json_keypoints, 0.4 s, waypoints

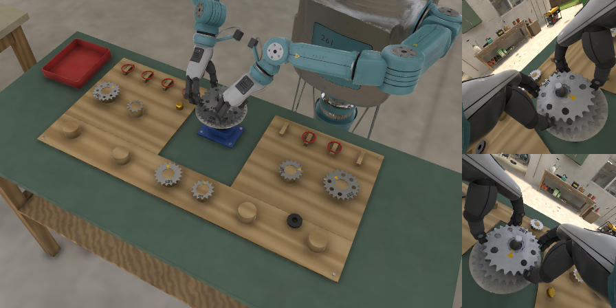R 559 -209 127, -1 23 -97, 100 2 -1, 56, tips 15 11 124, 24 82 126, 6 82 125. L 568 -111 127, -5 -21 -98, -98 19 1, 57, tips 14 -10 124, 23 -82 125, 6 -81 125. Base. Camera 1214 363 960, -50 -36 -79, -61 80 2
{"right": {"points": [560.2, -236.0, 243.6, 520.9, -209.6, 127.0, 596.8, -208.1, 126.5], "thumb": [15.0, 11.3, 123.9], "index": [23.6, 82.4, 125.7], "middle": [6.0, 81.9, 125.1]}, "left": {"points": [574.4, -85.3, 244.4, 530.6, -103.6, 127.7, 605.8, -118.5, 126.9], "thumb": [14.2, -9.7, 124.2], "index": [23.5, -81.6, 125.4], "middle": [6.2, -81.2, 125.2]}, "base": [0.0, 0.0, 0.000]}

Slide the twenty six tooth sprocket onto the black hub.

{"right": {"points": [560.1, -235.3, 240.6, 521.1, -209.0, 124.0, 596.3, -207.6, 123.4], "thumb": [17.0, 12.4, 124.8], "index": [23.6, 82.2, 125.7], "middle": [5.9, 82.1, 125.1]}, "left": {"points": [574.5, -85.3, 241.4, 530.9, -103.7, 124.7, 605.5, -118.4, 123.9], "thumb": [15.1, -10.0, 124.3], "index": [23.6, -80.7, 125.3], "middle": [6.2, -81.3, 125.2]}, "base": [0.0, -0.1, 0.000]}
